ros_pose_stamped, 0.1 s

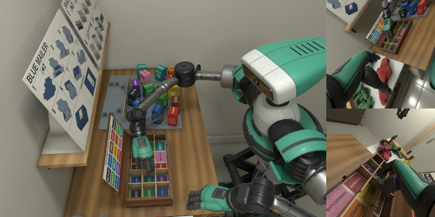R 539 -1 73, -2 19 -98, -15 97 19, 20, tips 15 29 125, 24 64 125, 7 64 126, -10 40 66, -21 39 59. L 375 300 247, 0 -1 -100, -77 64 -1, 96, tips 15 12 123, 21 -106 124, 4 -106 125, -13 -107 122, -28 -104 102. Base. Camera 571 683 1026, -10 -73 -68, -99 14 -1
right_pose: {position: {x: 0.5388, y: -0.0015, z: 0.0729}, orientation: {x: 0.076, y: -0.992, z: -0.097, w: 0.003}}
right_gripper: {position: 0.0200}
right_thumb: {thumb_x: 0.0149, thumb_y: 0.0293, thumb_z: 0.1246}
right_index: {index_x: 0.0237, index_y: 0.0644, index_z: 0.1255}
right_middle: {middle_x: 0.0068, middle_y: 0.0642, middle_z: 0.1256}
right_ring: {ring_x: -0.0097, ring_y: 0.0403, ring_z: 0.0659}
right_little: {little_x: -0.0214, little_y: 0.0391, little_z: 0.0593}
left_pose: {position: {x: 0.3755, y: 0.2996, z: 0.2472}, orientation: {x: 0.422, y: -0.907, z: 0.003, w: 0.001}}
left_gripper: {position: 0.0960}
left_thumb: {thumb_x: 0.0151, thumb_y: 0.0120, thumb_z: 0.1231}
left_index: {index_x: 0.0211, index_y: -0.1057, index_z: 0.1242}
left_middle: {middle_x: 0.0040, middle_y: -0.1062, middle_z: 0.1253}
left_ring: {ring_x: -0.0125, ring_y: -0.1069, ring_z: 0.1215}
left_little: {little_x: -0.0281, little_y: -0.1044, little_z: 0.1022}
base: {forward: 0.0000, left: 0.0000, turn_left: 0.000}

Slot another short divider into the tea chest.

right_pose: {position: {x: 0.5402, y: -0.0218, z: 0.0885}, orientation: {x: 0.072, y: -0.993, z: -0.097, w: 0.003}}
right_gripper: {position: 0.0170}
right_thumb: {thumb_x: 0.0149, thumb_y: 0.0313, thumb_z: 0.1246}
right_index: {index_x: 0.0237, index_y: 0.0614, index_z: 0.1255}
right_middle: {middle_x: 0.0068, middle_y: 0.0622, middle_z: 0.1256}
right_ring: {ring_x: -0.0098, ring_y: 0.0400, ring_z: 0.0652}
right_little: {little_x: -0.0210, little_y: 0.0391, little_z: 0.0595}
left_pose: {position: {x: 0.3753, y: 0.2995, z: 0.2473}, orientation: {x: 0.422, y: -0.907, z: 0.003, w: 0.001}}
base: {forward: -0.0001, left: 0.0001, turn_left: 0.000}
